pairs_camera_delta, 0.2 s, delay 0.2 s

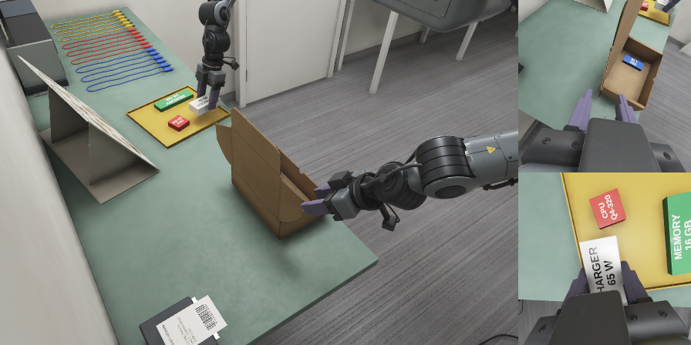R -181 -242 1290, -23 81 53, -71 -52 49, 51. L 118 61 796, -57 18 80, 61 -57 56, 40. Base. Camera 1622, 3 -71 -70

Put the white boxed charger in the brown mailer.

R: position x=+58 y=+32 z=-76 rotation rx=+0.4 ry=-11.7 rz=-11.4 grip=-4 | L: position x=+0 y=+0 z=+0 | base forward=+0 left=+0 turn_left=+0.0
